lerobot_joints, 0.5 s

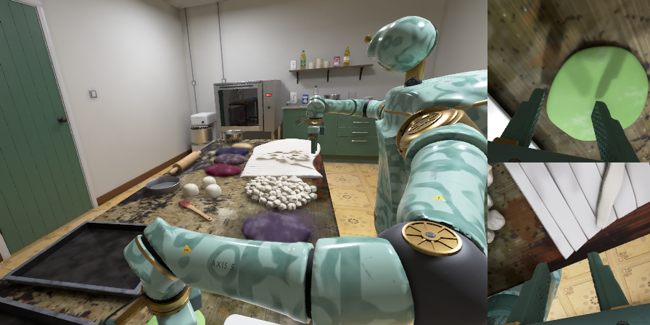R joints 81 81 -62 125 -130 119 4, 402 -370 136, 0 0 -100, -1 -100 0, 40. L joints 62 77 -55 79 115 -91 81, 497 552 36, 13 -9 -99, 81 -56 16, 50. Torso joints 229. Base. Camera 256 755 445, 40 -86 -31, -91 -41 -6
{"right_j1.pos": 81.0, "right_j2.pos": 81.1, "right_j3.pos": -62.4, "right_j4.pos": 125.4, "right_j5.pos": -129.8, "right_j6.pos": 119.2, "right_j7.pos": 3.8, "right_grip.pos": 36, "left_j1.pos": 62.2, "left_j2.pos": 76.8, "left_j3.pos": -54.5, "left_j4.pos": 79.0, "left_j5.pos": 114.5, "left_j6.pos": -91.1, "left_j7.pos": 81.4, "left_grip.pos": 46, "t1.pos": 229.3, "forward.pos": 0.0, "left.pos": 0.0, "turn_left.pos": 0.0}

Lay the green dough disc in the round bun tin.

{"right_j1.pos": 81.1, "right_j2.pos": 80.8, "right_j3.pos": -62.5, "right_j4.pos": 125.2, "right_j5.pos": -130.0, "right_j6.pos": 119.4, "right_j7.pos": 3.8, "right_grip.pos": 36, "left_j1.pos": 59.8, "left_j2.pos": 75.3, "left_j3.pos": -55.1, "left_j4.pos": 77.3, "left_j5.pos": 112.2, "left_j6.pos": -87.0, "left_j7.pos": 79.0, "left_grip.pos": 46, "t1.pos": 229.3, "forward.pos": 0.1, "left.pos": 0.1, "turn_left.pos": 0.0}
